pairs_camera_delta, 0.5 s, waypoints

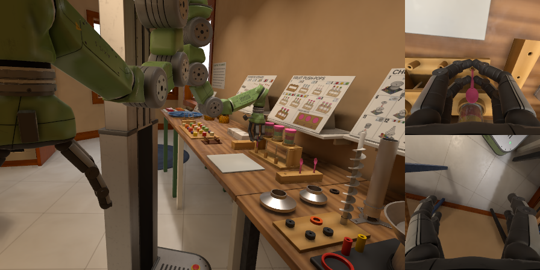R -211 96 302, -5 97 24, 83 -10 55, 126, tips 18 -74 147, 18 74 147, -18 74 147, -18 -74 147. L 294 23 1278, -5 97 24, -36 -24 90, 0, tips 18 6 146, 18 -7 146, -18 -9 147, -18 9 147. Base. Camera 415, 5 -97 -24

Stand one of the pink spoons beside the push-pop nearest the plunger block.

R: position x=+0 y=+0 z=+0 rotation rx=+0.0 ry=+0.0 rz=+0.0 index index_x=+0 index_y=+0 index_z=+0 middle middle_x=+0 middle_y=+0 middle_z=+0 | L: position x=-1 y=+9 z=+1 rotation rx=+0.0 ry=+0.0 rz=-0.1 thumb thumb_x=+0 thumb_y=-2 thumb_z=-1 index index_x=+0 index_y=+3 index_z=-1 middle middle_x=+0 middle_y=+8 middle_z=-3 ring ring_x=+0 ring_y=-8 ring_z=-3 | base forward=+0 left=+0 turn_left=+0.0
